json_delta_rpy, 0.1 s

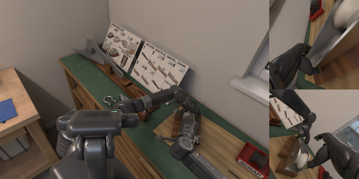R 496 5 193, 55 2 -83, 75 42 51, 96, tips 15 -12 123, 23 106 124, 7 106 125, -10 40 66, -22 39 60. L 675 90 57, 16 10 -98, -48 88 1, 67, tips 15 -9 125, 21 -93 127, 4 -90 125, -13 -90 122, -28 -89 109. Base. Camera -58 -176 941, 51 52 -69, 72 -69 1

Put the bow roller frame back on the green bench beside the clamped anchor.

{"right": {"position": {"x": 2.2, "y": 0.0, "z": -13.8}, "rotation": {"roll": -0.2, "pitch": 0.2, "yaw": 0.0}, "grip": 0.88, "thumb": {"thumb_x": 0.0, "thumb_y": 2.6, "thumb_z": 0.1}, "index": {"index_x": 0.5, "index_y": -4.8, "index_z": 0.2}, "middle": {"middle_x": 0.0, "middle_y": -4.9, "middle_z": 0.0}}, "left": {"grip": 0.54}}
